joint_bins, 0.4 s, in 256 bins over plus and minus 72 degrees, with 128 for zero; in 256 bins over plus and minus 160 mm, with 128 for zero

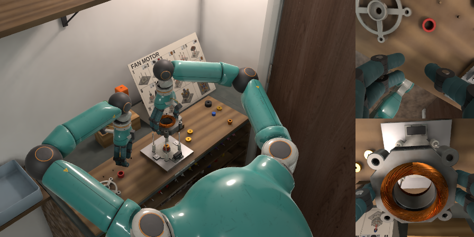R joints 125 54 -67 93 105 -103 -32, 508 -89 172, 0 -1 -100, -20 98 -1, 85, tips 0 -52 146, 12 51 147, -12 51 147. L joints 132 61 -84 106 -68 92 24, 462 111 135, -4 5 -100, 65 -75 -6, 23, tips 0 20 145, 12 -20 146, -12 -20 146. Torso joints 369. Base. Camera -371 441 1046, 64 -42 -64, -56 -83 -1

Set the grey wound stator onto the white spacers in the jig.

127 127 128 129 127 129 129 142 128 128 128 128 128 128 128 128 128 120 153 122 140 121 121 129 46 128 128 128 128 128 128 128 128 128 128 128 128 128
